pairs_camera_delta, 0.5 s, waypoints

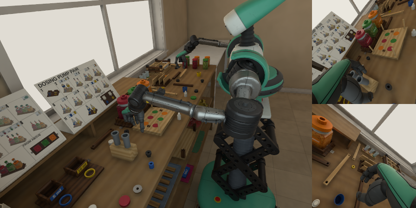R 196 -289 1432, 11 87 49, -82 -20 53, 32, tips 16 23 125, 23 70 126, 6 70 126, -10 40 66, -22 39 60. L -77 97 817, 11 87 48, 49 37 -79, 53, tips 15 -13 125, 24 -80 126, 6 -81 125, -10 -40 66, -22 -39 59. Base. Camera 670, -10 -87 -48

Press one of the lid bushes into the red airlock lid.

R: position x=+0 y=+0 z=+0 grip=-1 thumb thumb_x=+0 thumb_y=+0 thumb_z=+0 index index_x=+0 index_y=+0 index_z=+0 ring ring_x=+0 ring_y=+0 ring_z=+0 little little_x=+0 little_y=+0 little_z=-1 | L: position x=+34 y=+105 z=+72 rotation rx=-2.1 ry=-20.3 rz=-11.7 grip=+1 thumb thumb_x=+0 thumb_y=+0 thumb_z=+0 index index_x=+0 index_y=+0 index_z=+0 middle middle_x=+0 middle_y=+0 middle_z=+0 ring ring_x=+0 ring_y=-1 ring_z=+0 little little_x=+0 little_y=+0 little_z=+0 | base forward=+0 left=+0 turn_left=+0.0
